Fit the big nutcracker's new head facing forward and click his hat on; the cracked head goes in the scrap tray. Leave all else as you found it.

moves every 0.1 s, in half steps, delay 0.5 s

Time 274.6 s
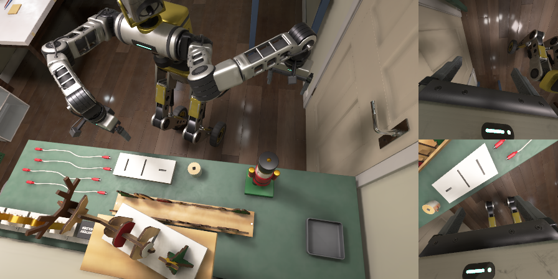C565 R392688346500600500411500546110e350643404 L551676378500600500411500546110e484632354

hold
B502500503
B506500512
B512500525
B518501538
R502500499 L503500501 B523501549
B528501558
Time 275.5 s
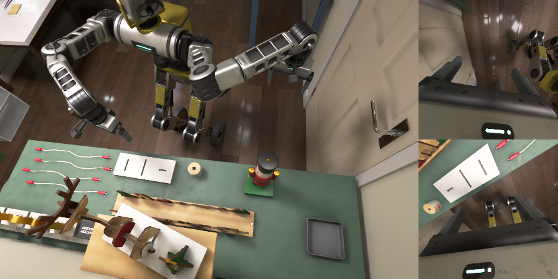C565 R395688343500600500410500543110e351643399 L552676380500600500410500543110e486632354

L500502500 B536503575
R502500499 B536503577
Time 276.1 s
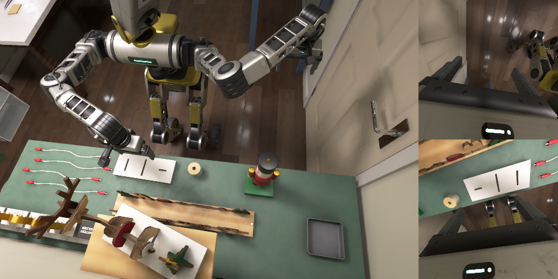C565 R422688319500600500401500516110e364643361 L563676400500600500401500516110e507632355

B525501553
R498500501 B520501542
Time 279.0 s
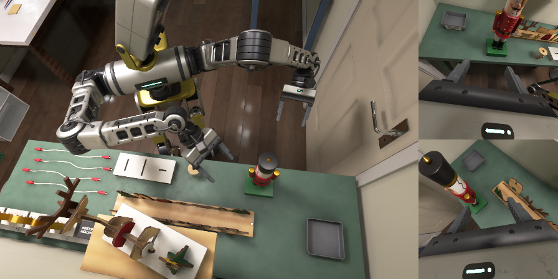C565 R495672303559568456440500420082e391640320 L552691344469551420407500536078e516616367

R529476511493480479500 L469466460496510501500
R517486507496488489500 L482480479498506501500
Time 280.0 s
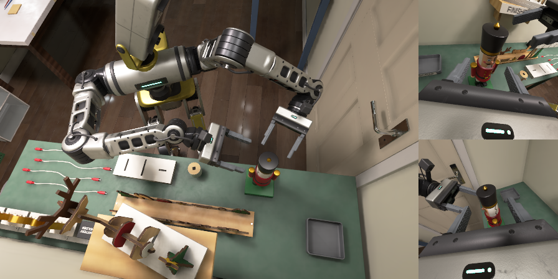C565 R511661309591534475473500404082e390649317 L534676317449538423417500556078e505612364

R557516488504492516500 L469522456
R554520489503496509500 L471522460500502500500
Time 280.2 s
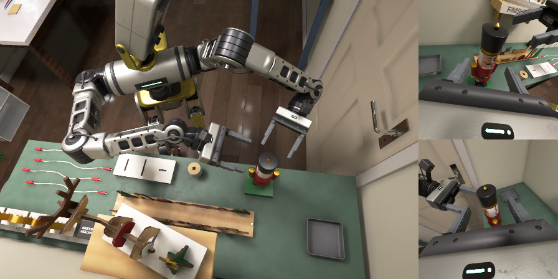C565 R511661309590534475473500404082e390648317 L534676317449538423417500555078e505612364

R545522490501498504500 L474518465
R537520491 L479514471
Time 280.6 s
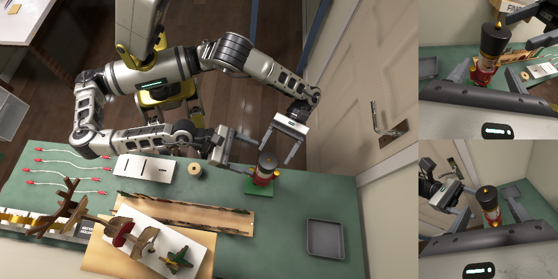C565 R520664307587544480477500403082e402647321 L530679310446538425419500558078e503615360

R504502499
hold
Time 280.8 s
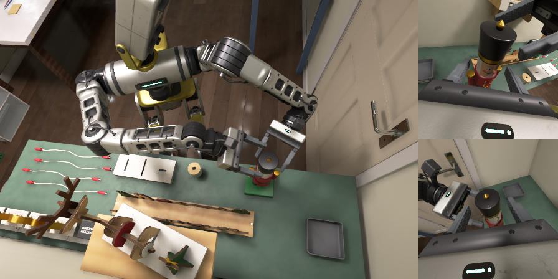C565 R525666305586547481479501402082e408650324 L527681306446537425419500559078e501616358

hold
R500500500500500500460 L500500500500500500460
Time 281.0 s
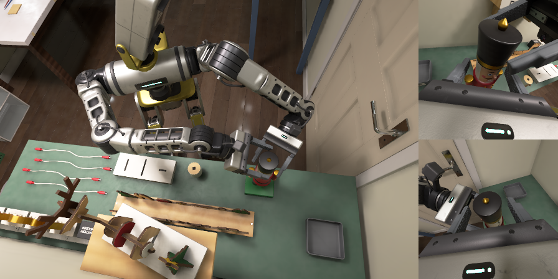C565 R528668305586547482479500402082e410651324 L525683304446538425419500559078e500616357

L500500500500500500460
R502500499 L500502500500500500463
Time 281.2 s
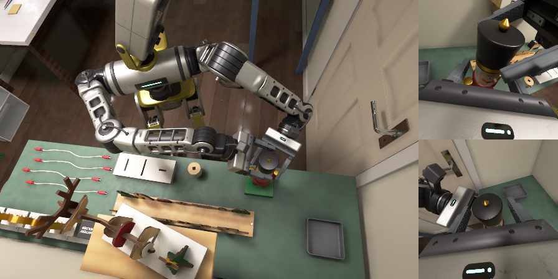C565 R530668304586547481479500402082e412652325 L524683302446537425419500559078e500617357

hold
hold
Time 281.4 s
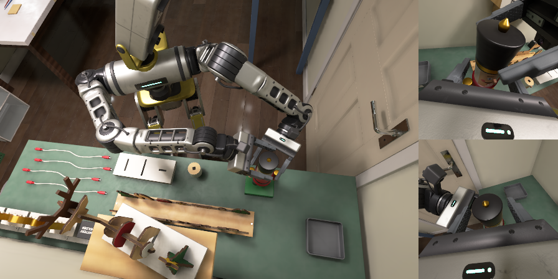C565 R530668304586547481479500402082e412652325 L524683302446538425419500559078e500617357

hold
hold
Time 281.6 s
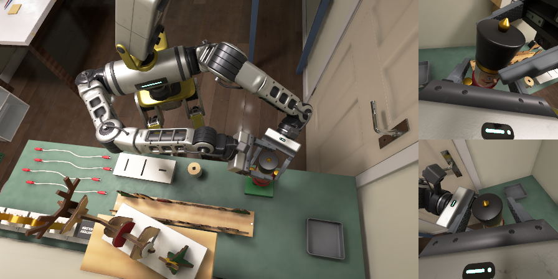C565 R530668304586547481479500402071e412652325 L524683302446538425419500559073e500617357

R502496499
R502488499
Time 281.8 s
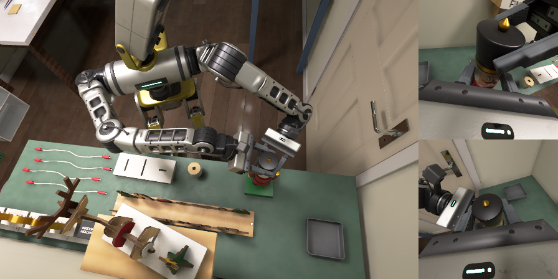C565 R530668304586547481479500402056e412652325 L524683302446537425419500558051e500617357

R502478499
R500472500
R497468499
R487468498500502500500
R473472497501504502500e472474493
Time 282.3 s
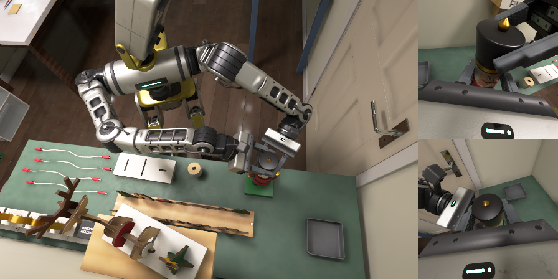C565 R530668304586547481479500402056e412652326 L524683302446537425419500559051e500617357

R450486492499504504500e451472482 L499500498
R433500490500506506500 L499496498
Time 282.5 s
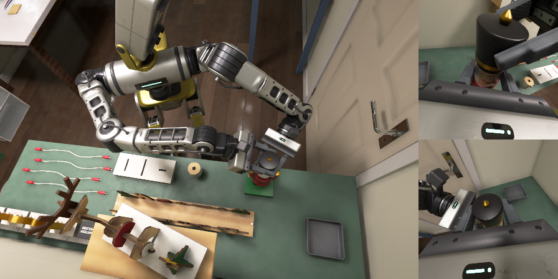C565 R530665304586547481479500402056e412650326 L524683302446537425419500559051e500617357

R419510489503508508500 L500482500
R411514490503508508500 L500462500
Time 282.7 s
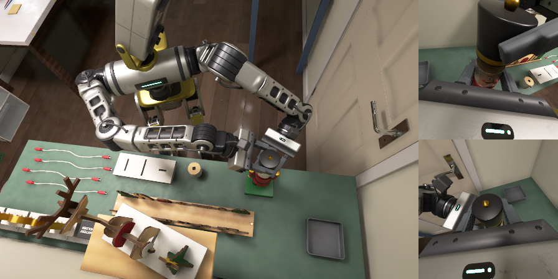C565 R530662304586547481479500402056e412649326 L524683302446537425419500559051e500617357

R407516489503508508500e413486478 L500442500
R409518488503510508500e418486485 L500432500
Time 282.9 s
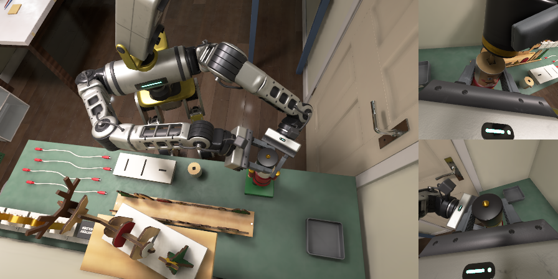C565 R526659304586548480477500403056e407645324 L524683302446537425419500559051e500617357

R431514491502508506500e440490492 L500428500
R460510495501504504500 L502428499
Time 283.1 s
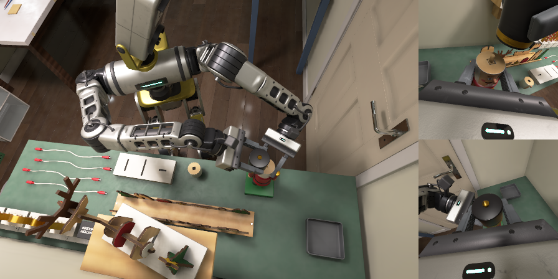C565 R518660303584550478474500403056e399644321 L524683302446538425419500559051e499616357

R485506499 L512434491498496501500
R496502499 L525446480494492502500
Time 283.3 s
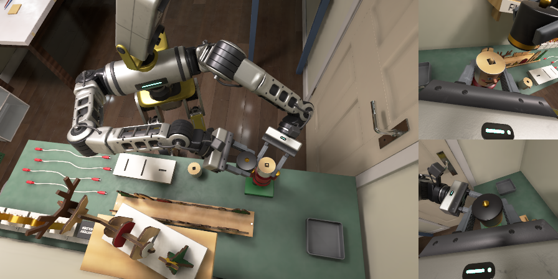C565 R508661302582552475471500404056e389642319 L524678302446538425419500559051e497614359

L548470461491486505500
L568496448491478505500
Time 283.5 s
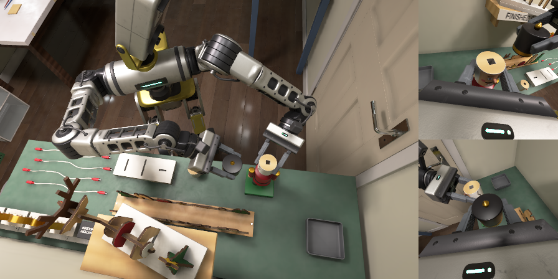C565 R499663300580554473468500405056e382641318 L524670302446538425419500558051e495611362

L580530439495474504500
L583554436500474500500e541554460
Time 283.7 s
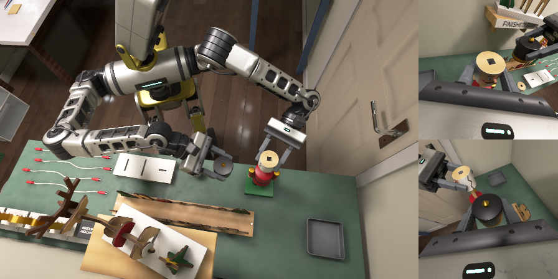C565 R495664300579555472467500406056e380641317 L525662302446538425419500558051e493608364

L581578437508474497500e532570446
L576594441513476495500
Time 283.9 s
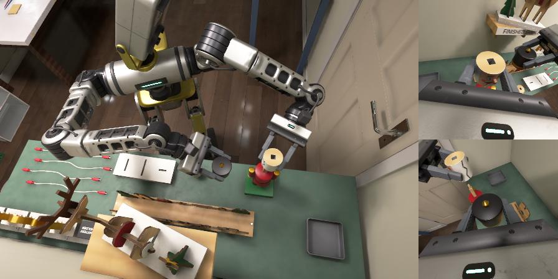C565 R495664300579555472467500406056e380641317 L528657299448535422417500555051e496609364

L571604444519476493500
L570610447523476492500e523588458
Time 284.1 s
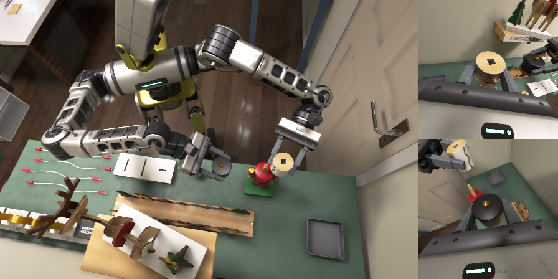C565 R495664300579555472467500406056e380641317 L536658293455532417412500548051e501613362

L566612448521476493500e519598459
L565612449519474495500
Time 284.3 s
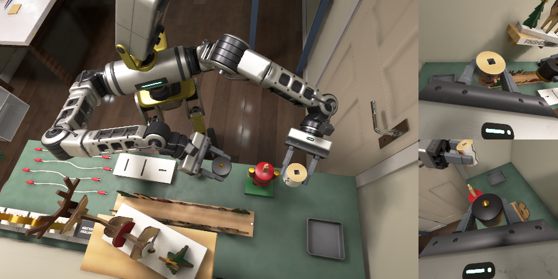C565 R495664300579555472467500406056e380641317 L545665286462533414408500540051e504620356

L563608452514468497500
L560600455508462497500e515590482
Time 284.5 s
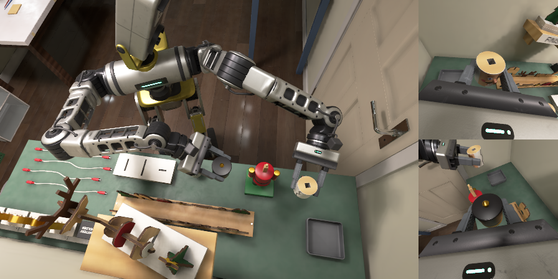C565 R495664300579555472467500406056e380641317 L553675280470539413405499532051e508628352

L548582463502462499500e499576485
L535560473497468499500
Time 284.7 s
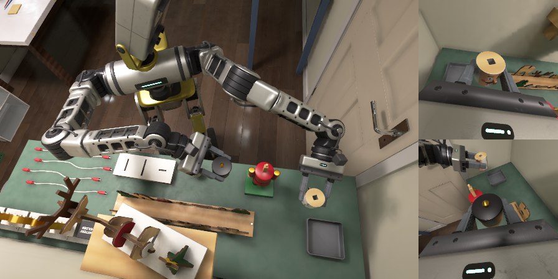C565 R495664300579555472467500406056e380641317 L560687274478547415403500524051e510639347

L521532486497480499500
L507514495499490498500
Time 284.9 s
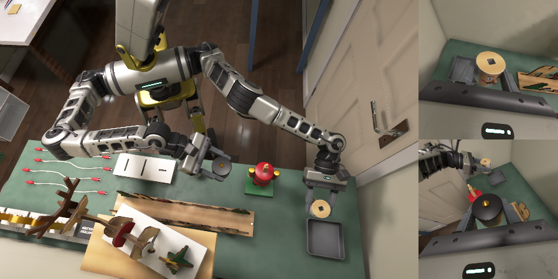C565 R495664300579555472467500406056e380641317 L567698269487553416401499515051e513648345

hold
L500500500
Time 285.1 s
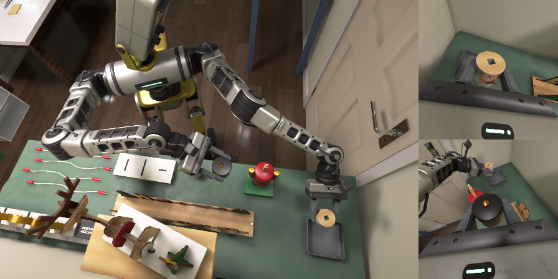C565 R495664300579555472467500406056e380641317 L573708264499555417400500501051e514657344

hold
hold
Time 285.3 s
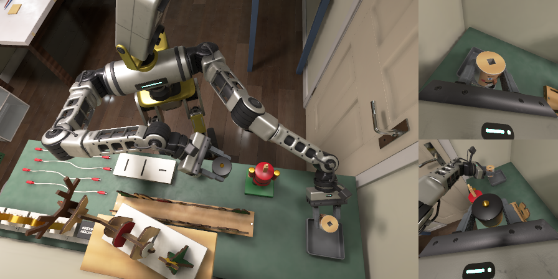C565 R495664300579555472467500406056e380641317 L576714262508554416400500491051e514660343

L501506496
L501512491
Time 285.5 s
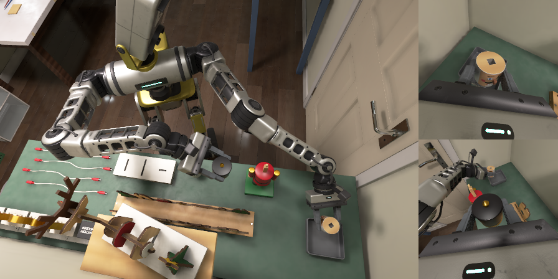C565 R495664300579555472467500406056e380641317 L577715261510554416401500488051e513660343

L500526483498502501500
L501536474
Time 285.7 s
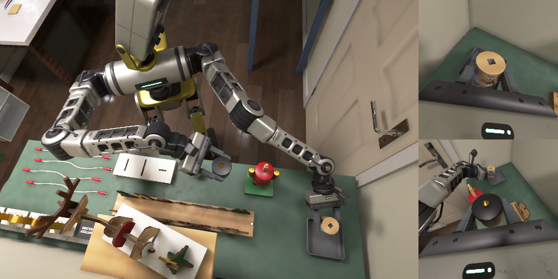C565 R495664300579555472467500406056e380641317 L577714261510554416401500488051e513660343

L501542474e524562515
L499542479498500501500e523564517
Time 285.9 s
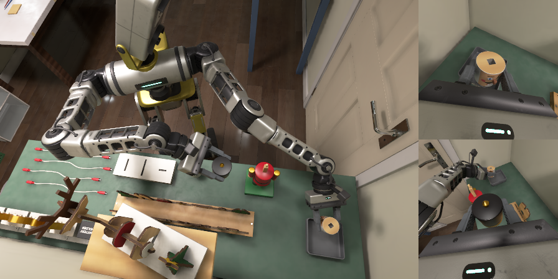C565 R495664300579555472467500406056e380641317 L577714261510554416401501488051e514661343

L499538485e528550524
L502530493497500499500e525538521
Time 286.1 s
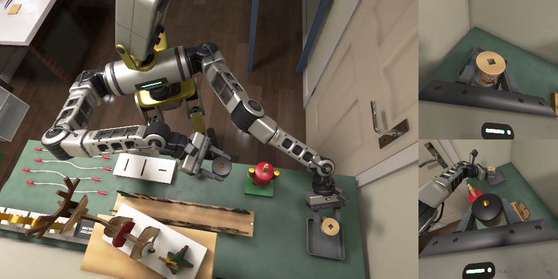C565 R495664300579555472467500406056e380641317 L577716260510554416401500488051e515664344

L501516497
L497510499
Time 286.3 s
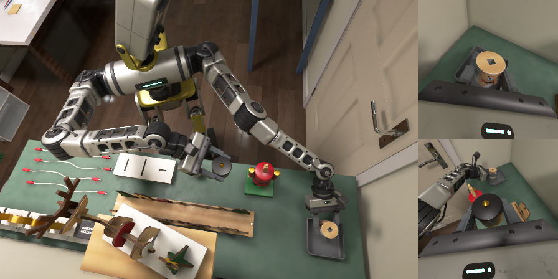C565 R495664300579555472467500406056e380641317 L577721257509553416401500489051e518671346

L500504500
hold
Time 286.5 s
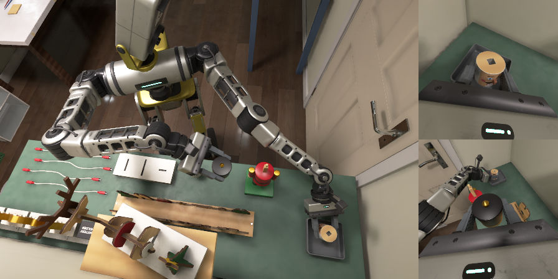C565 R495664300579555472467500406056e380641317 L577725255509553416401500489051e521677348

hold
hold
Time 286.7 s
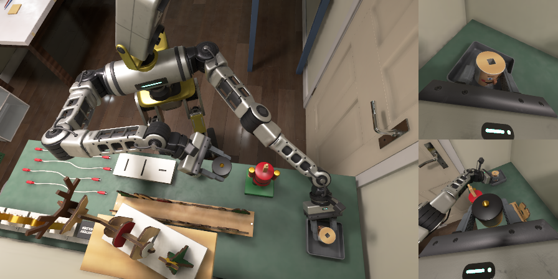C565 R495664300579555472467500406056e380641317 L577728254510553415401500489051e522679350

L500498500500500500519
hold
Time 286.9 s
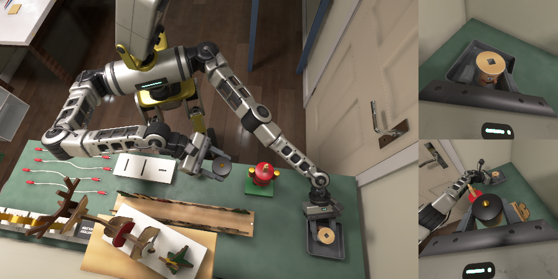C565 R495664300579555472467500406056e380641317 L577729254510552415401500489051e523680350

hold
hold
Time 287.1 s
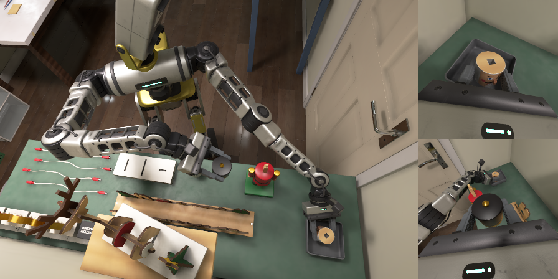C565 R495664300579555472467500406056e380641317 L577729254510552415401500489051e523680350

L501498502
L499494504
L498482513
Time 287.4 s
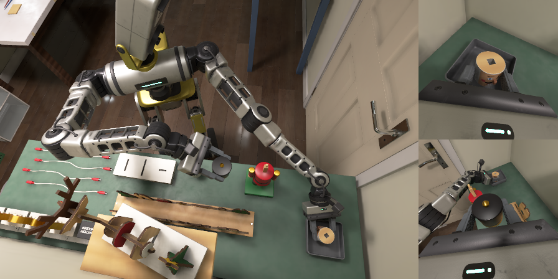C565 R495664300579555472467500406056e380641317 L577729254510552415401500489070e523680350

L496466525
L493448534
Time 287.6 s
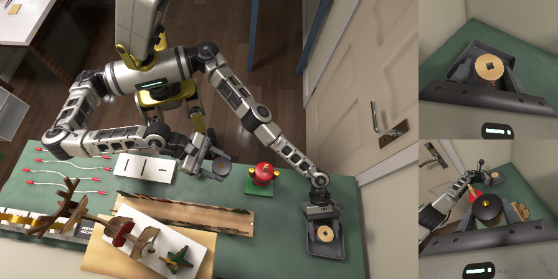C565 R495664300579555472467500406056e380641317 L577729254510552415401500489070e523680350

L493434541503500501500
L494424547509498501500
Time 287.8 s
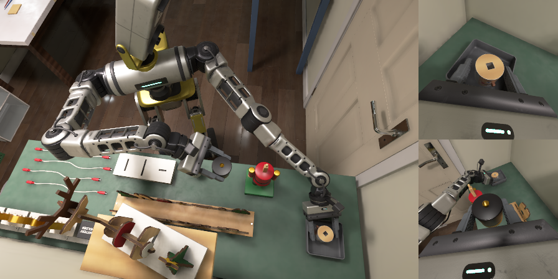C565 R495664300579555472467500406056e380641317 L577728255510552415401500489070e522678349

L491420552516496503500
L488420555522494503500
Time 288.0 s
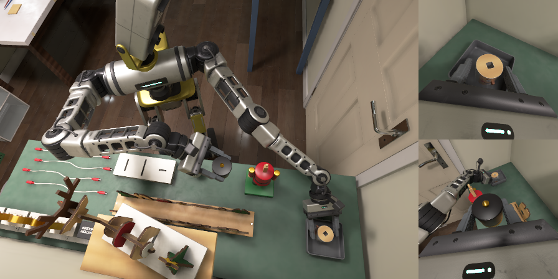C565 R495664300579555472467500406056e380641317 L577725257510552415401500489070e517673345

L487422558525492504500
L485424559527490505500
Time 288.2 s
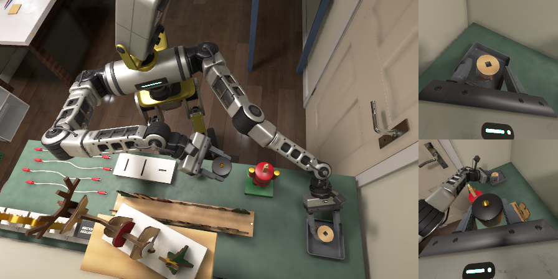C565 R495664300579555472467500406056e380641317 L576718262510552415401500489070e512664342

L485424559527490505500
L487424558527492505500
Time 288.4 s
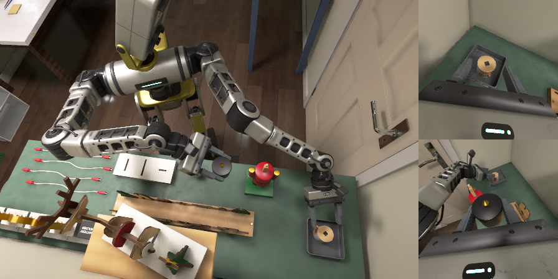C565 R495664300579555472467500406056e380641317 L575709267510557418401500488070e507655341

L487426558527492505500
L486430556525492506500
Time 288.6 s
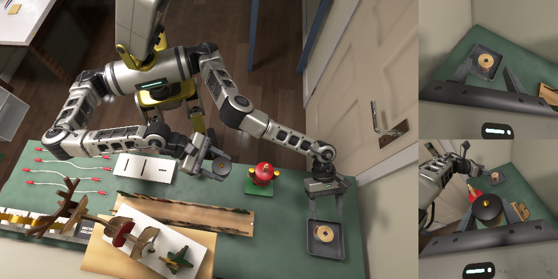C565 R495664300579555472467500406056e380641317 L574701273512564424401500485070e502648341

L486432554525492506500
L488446545521492505500
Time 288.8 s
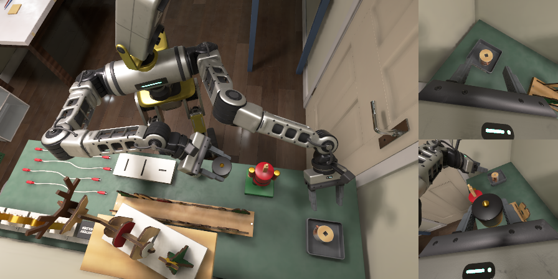C565 R495664300579555472467500406056e380641317 L572693280513571431402500481070e498642342

L493466528514494503500
L498484513508498504500
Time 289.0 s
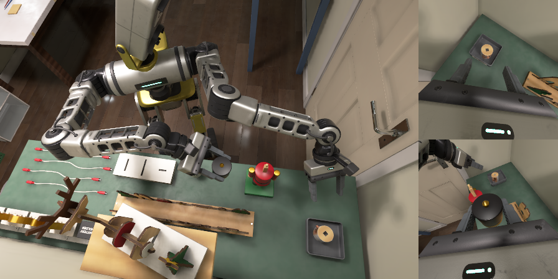C565 R495664300579555472467500406056e380641317 L570685286514578439402500478070e495637343

hold
hold
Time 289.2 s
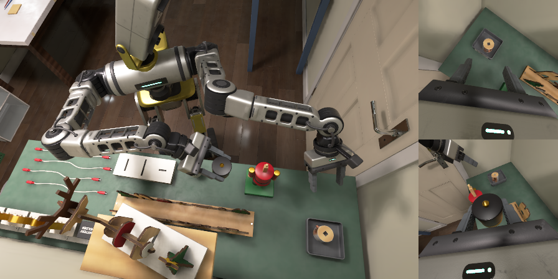C565 R495664300579555472467500406056e380641317 L569677292514583446403500476070e493633344

hold
B499500499
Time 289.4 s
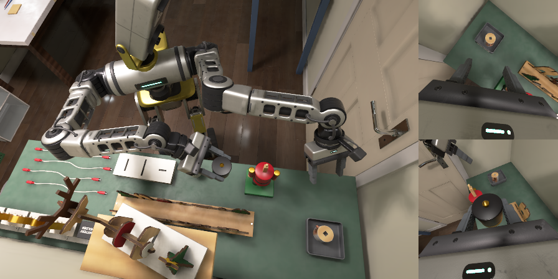C565 R495664300579555472467500406056e380641317 L568673295514586451404500473070e492632345

B496500494
B490500484
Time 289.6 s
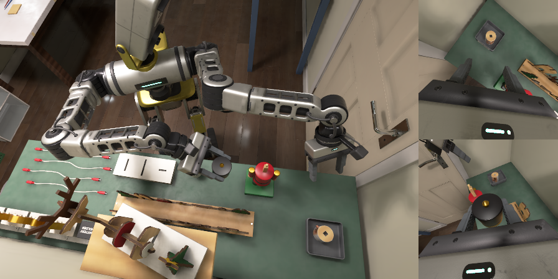C565 R495664300579555472467500406056e380641317 L568673296513587452404500473070e492631345

B483500473
R498498501 L496498499 B476501461
R498498501 B470502451
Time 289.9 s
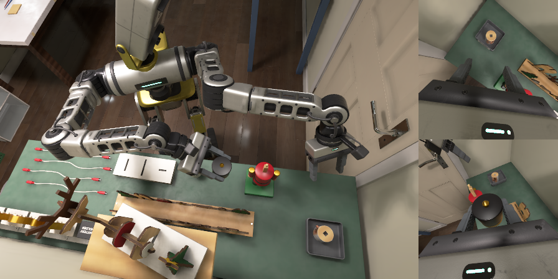C565 R495664300579555472467500406056e380641318 L568673295513587452404500473070e493631345

B465502443
R498500501 B460502436
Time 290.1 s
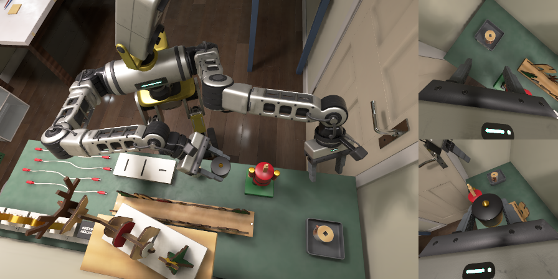C565 R493664300578555471465500406056e378641320 L565673294512587452403500475070e491631345

L498498501 B456503429
B454503424
